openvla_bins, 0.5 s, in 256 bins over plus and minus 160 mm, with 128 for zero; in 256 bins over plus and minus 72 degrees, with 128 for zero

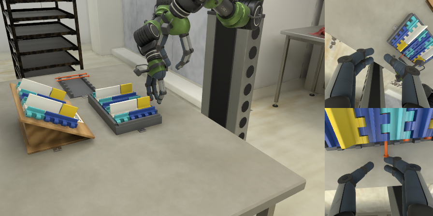R -22 -38 1106, 0 90 43, -50 -37 78, 22, tips 0 -20 145, 12 20 146, -12 19 146. L 35 -139 889, -1 90 43, -88 -21 42, 22, tips 0 20 145, 12 -19 147, -12 -19 147. Base. Camera 482, 1 -91 -42

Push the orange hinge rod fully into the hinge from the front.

114 131 120 128 128 128 45 128 128 128 128 127 128 128 128 128 128 128 128 128 128 128 44 128 128 128 128 128 128 128 128 128 128 128 128
